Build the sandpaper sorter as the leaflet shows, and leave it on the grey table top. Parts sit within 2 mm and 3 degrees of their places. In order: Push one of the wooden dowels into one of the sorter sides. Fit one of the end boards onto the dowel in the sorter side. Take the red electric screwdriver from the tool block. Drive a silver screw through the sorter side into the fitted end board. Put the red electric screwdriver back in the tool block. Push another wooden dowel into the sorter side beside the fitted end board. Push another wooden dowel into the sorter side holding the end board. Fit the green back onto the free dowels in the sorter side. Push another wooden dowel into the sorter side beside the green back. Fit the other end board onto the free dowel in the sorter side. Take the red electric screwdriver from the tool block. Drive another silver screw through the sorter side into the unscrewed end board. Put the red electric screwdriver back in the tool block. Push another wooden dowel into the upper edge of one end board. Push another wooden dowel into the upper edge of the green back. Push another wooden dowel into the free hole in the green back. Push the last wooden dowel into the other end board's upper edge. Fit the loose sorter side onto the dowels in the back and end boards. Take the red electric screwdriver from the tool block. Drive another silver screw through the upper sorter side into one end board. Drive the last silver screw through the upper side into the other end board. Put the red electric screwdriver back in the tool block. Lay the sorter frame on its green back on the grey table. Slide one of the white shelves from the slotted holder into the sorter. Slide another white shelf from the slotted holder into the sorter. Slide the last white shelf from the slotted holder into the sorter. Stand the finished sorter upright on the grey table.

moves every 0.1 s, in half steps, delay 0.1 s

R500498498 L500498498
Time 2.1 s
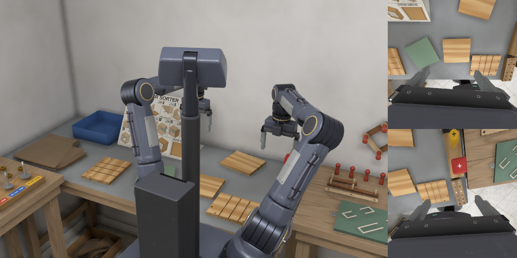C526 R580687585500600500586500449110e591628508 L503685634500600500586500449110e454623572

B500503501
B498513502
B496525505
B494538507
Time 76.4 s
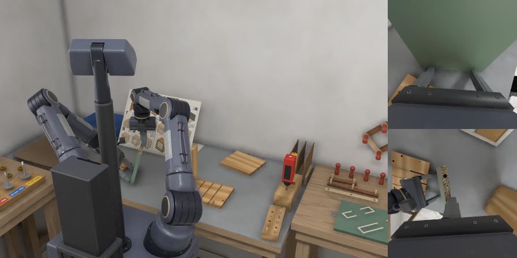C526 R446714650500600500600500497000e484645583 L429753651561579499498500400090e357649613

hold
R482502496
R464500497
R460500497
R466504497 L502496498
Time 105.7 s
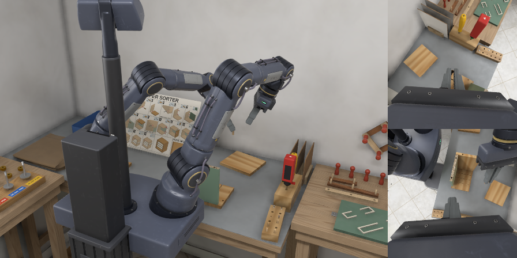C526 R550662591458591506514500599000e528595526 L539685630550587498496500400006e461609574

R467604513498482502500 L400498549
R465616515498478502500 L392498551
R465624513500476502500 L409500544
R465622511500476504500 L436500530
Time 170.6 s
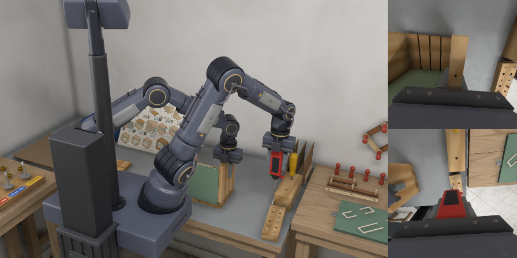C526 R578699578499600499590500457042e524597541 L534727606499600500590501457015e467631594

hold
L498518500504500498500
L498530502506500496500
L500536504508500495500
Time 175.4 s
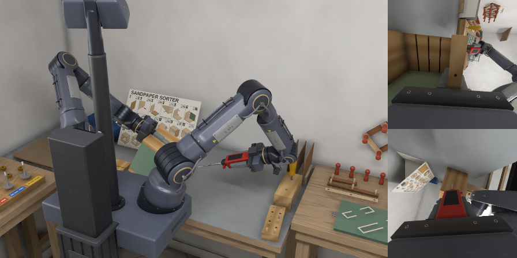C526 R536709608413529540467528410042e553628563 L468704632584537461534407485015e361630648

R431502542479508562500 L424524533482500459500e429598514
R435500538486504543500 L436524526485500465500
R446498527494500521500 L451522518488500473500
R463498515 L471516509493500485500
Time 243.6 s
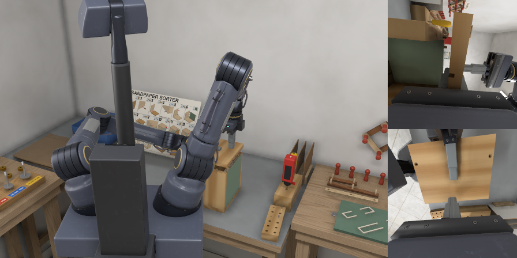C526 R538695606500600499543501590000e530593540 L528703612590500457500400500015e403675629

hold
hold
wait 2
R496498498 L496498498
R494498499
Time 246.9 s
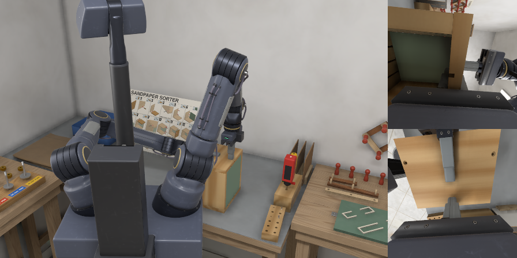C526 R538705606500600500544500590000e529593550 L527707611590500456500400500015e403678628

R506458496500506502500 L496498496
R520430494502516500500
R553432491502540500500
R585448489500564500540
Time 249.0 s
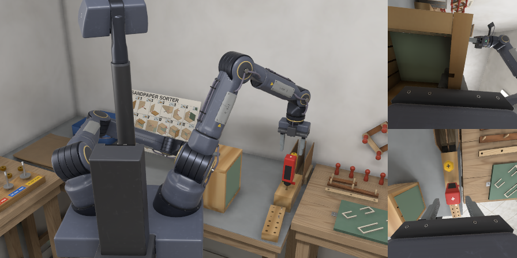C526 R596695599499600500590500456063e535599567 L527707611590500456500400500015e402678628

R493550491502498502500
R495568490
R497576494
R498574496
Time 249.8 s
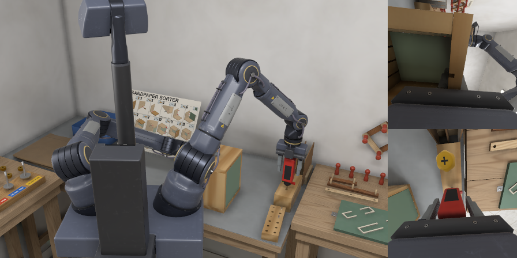C526 R595720598498600500590502457063e542608577 L527707611590500456500400500015e402678628

R498502498500500498460
hold
R498500496500500500460
R498500496500500500460
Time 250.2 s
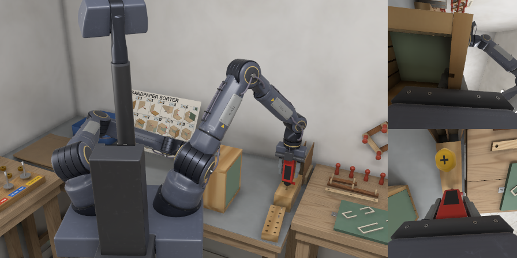C526 R595720598499600500590501457042e542608577 L527707611590500456500400500015e402678628

R498500498500500500490
R498500498500500500490
R498494498500500500490
R498468498
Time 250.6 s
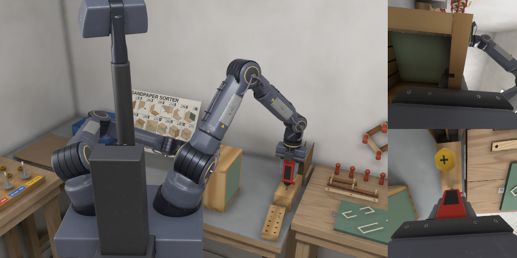C526 R595720598499600501590501457042e542608577 L527707611590500456500400500015e402677628

R500436498
R500412498
R497404494500498500500
R488410475500484500500
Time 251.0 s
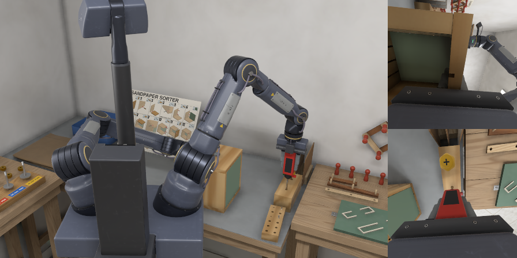C526 R595707598499600500590501457042e537601569 L527707611590500456500400500015e402678628

R480424452500468500500
R470454430500454500500
R463482419500444500500
R459500415500438500500
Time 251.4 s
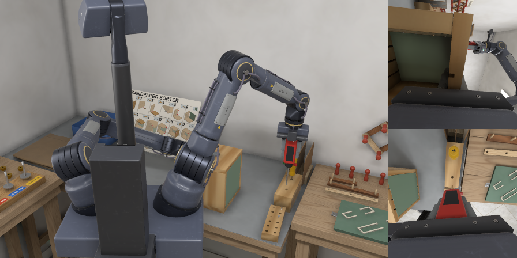C526 R590694584499600500599501488042e532594550 L527707611590500456500400500015e402677628

R459512415500438500500
R463528423500446498500
R470540436500456498500
R483544461498472500500
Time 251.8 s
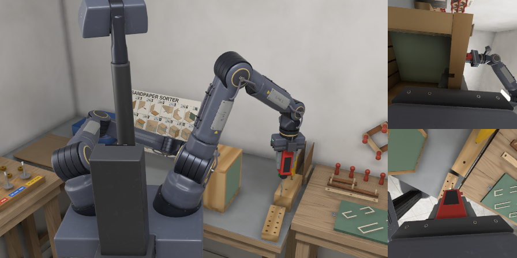C526 R583699570500600500597500525042e529593537 L527707611590500456500400500015e402677628

R492538483
R498520496500498500500
hold
hold
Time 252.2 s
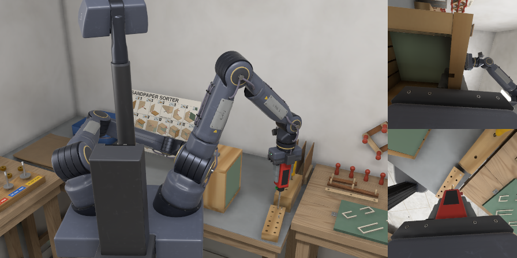C526 R582706567500600500594500533042e530593542 L527707611590500456500400500015e402677628

hold
R499510494498500498500
R501524490
R501524490
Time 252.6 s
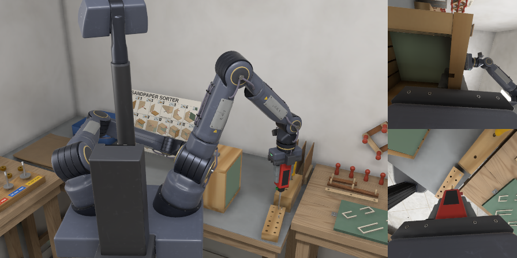C526 R582709566501600499594500533042e531594545 L527707611590500456500400500015e402677628

R499518494
R498516496
R498514498
hold
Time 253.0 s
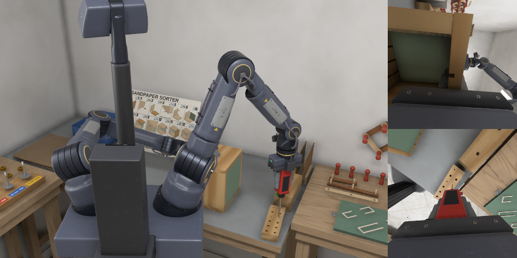C526 R582712565501600499594500533042e533595549 L527707611590500456500400500015e402677628

R498508498500500500500
hold
R498502498
R496488498
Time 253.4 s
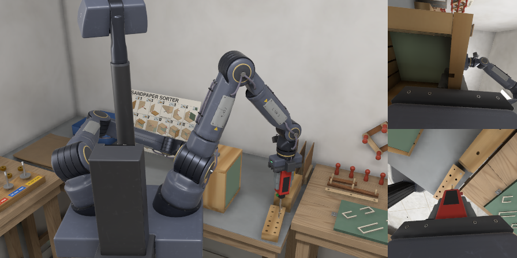C526 R582712565500600498594500533042e533595550 L527707611590500456500400500015e402678628

R496468498
R496450500
R492444503
R483450513
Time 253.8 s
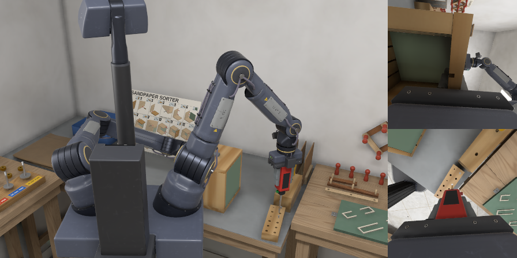C526 R582704566501600498594500533042e529593539 L527707611590500456500400500015e402677628

R475462518
R481478514
hold
hold
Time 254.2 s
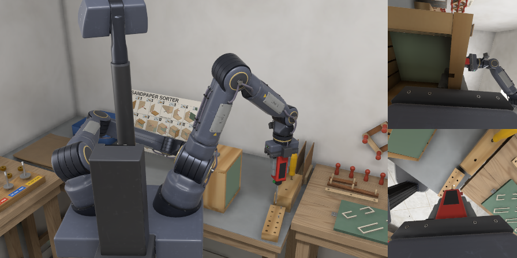C526 R578699568501600498594500533042e528593533 L527707611590500456500400500015e402678628

R498496498
R500498496
R507514489
R515530483
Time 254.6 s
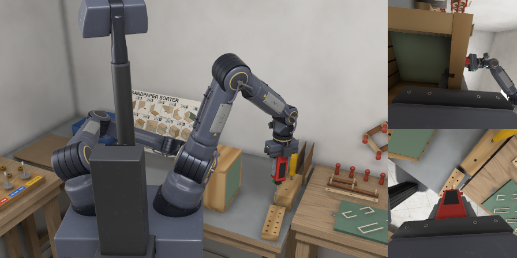C526 R579701568501600499594500533042e528593535 L527707611590500456500400500015e402678628

R514536481
R511532485
R505526492
R501522494
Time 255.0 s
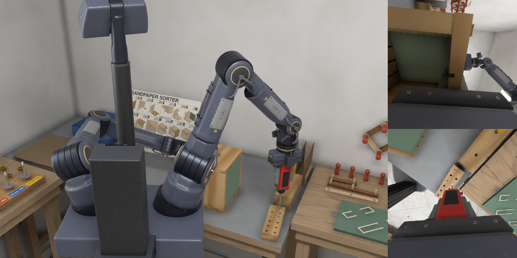C526 R582709565500600498594500533042e531594545 L527707611590500456500400500015e402677628

R498516496
R498512498
R498512498e507506530
R498512498e506506528
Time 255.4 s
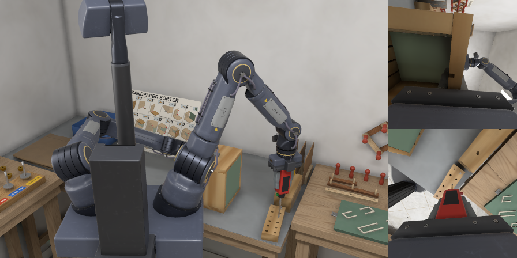C526 R582712565500600499594500533042e533595550 L527707611590500456500400500015e402677628

hold
hold
hold
hold
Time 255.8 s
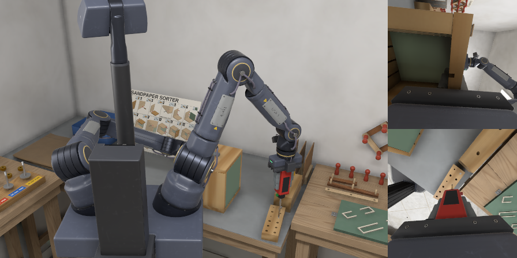C526 R582712565500600499594500533042e533595551 L527707611590500456500400500015e402677628

hold
hold
hold
R496504498
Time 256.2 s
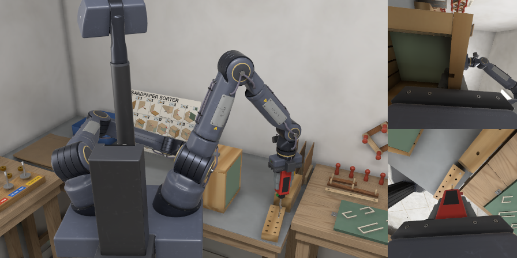C526 R582712565501600499594500534042e533595551 L527707611590500456500400500015e402677628

R496488498
R496470498
R496450500
R492444503
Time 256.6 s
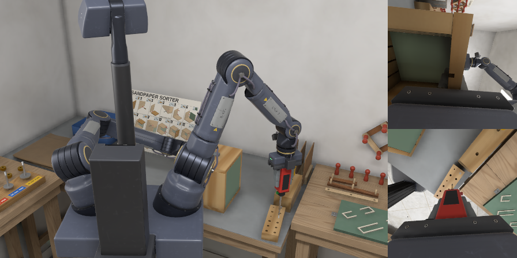C526 R582707565501600498594500533042e530593543 L527707611590500456500400500015e402677628

R483448511
R475460518
R481478514
hold
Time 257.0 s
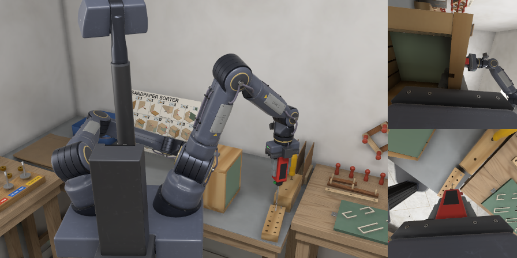C526 R579699568501600498594500533042e528593532 L527707611590500456500400500015e402677628

hold
hold
R490458501502488500500
R478420506502474500500
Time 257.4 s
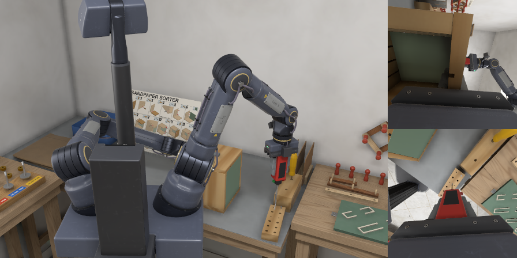C526 R577694569501600499592500539042e527594528 L527707611590500456500400500015e402677628

R461398511500462500500
R443396519500452500500
R428400526500444500500
R414408531500438502500
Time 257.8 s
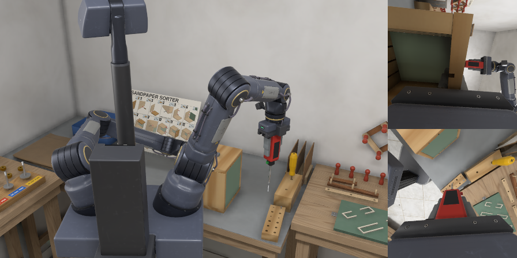C526 R567675573502600499576499565042e524598509 L527707611590500456500400500015e402677628

R407420534500436502500
R399426537500434502500
R395434539500432500500
R393442539500434500500
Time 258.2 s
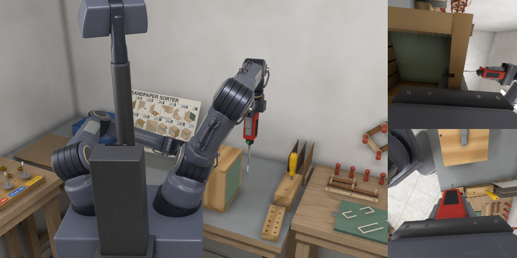C526 R547660581502600500538499593042e528602504 L527707611590500456500400500015e402677628

R387446542498434500500
R385454542498436502500
R379466544500440502500
R381480542500446502500
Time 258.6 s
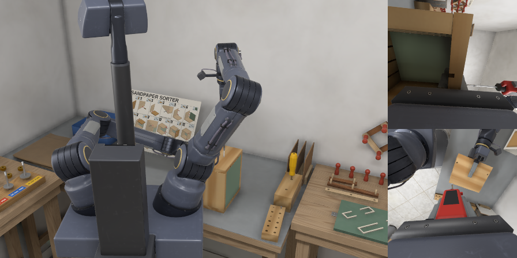C526 R523650590502600500492500600042e534600513 L527707611590500456500400500015e402677628

R399510535500456500500
R424538527500466500500
R453550514500480502500
R480544504
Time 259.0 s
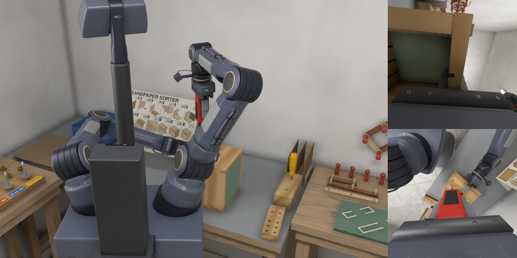C526 R507657596502600501467500594042e535597523 L527707611590500456500400500015e402677628

R496526498
R498508498
hold
R498498498
